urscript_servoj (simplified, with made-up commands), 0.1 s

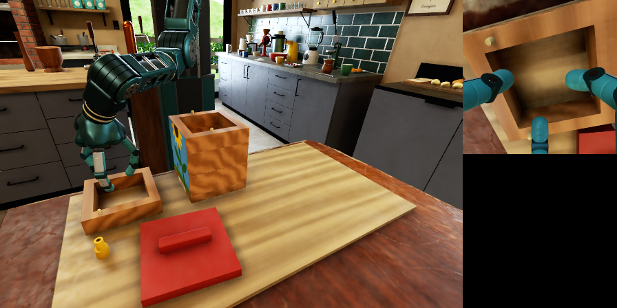R joints 39 22 69 -40 -93 -88, 359 -317 88, 0 0 -100, 68 73 0, 57, tips 0 -37 152, 32 18 152, -32 18 152. Torso joints 839. Base. Camera 881 -261 400, -79 39 -48, 43 90 3
servoj([0.6808, 0.3802, 1.2088, -0.6978, -1.6291, -1.5333])
rq_move(156)
set_thumb([0.000, -0.037, 0.152])
set_index([0.032, 0.018, 0.152])
set_middle([-0.032, 0.018, 0.152])
set_torso([0.839])
set_base([0.000, 0.000, 0.0000])

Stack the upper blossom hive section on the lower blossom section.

servoj([0.6819, 0.3795, 1.1953, -0.6973, -1.6194, -1.5160])
rq_move(155)
set_thumb([0.000, -0.038, 0.152])
set_index([0.032, 0.019, 0.152])
set_middle([-0.032, 0.019, 0.152])
set_base([0.000, 0.000, -0.0002])
